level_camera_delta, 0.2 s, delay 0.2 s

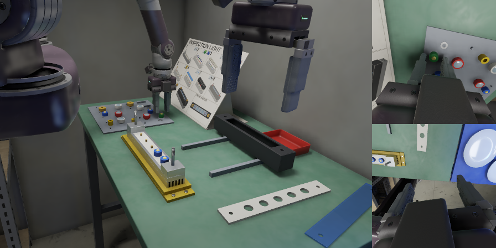R 113 117 408, 0 100 0, 69 1 -72, 94. L -74 369 1013, 0 100 0, -88 0 -48, 34. Base. Camera 405, 2 39 92, 100 -5 0

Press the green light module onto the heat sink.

R500500500 L499521500500500500500 B500500500
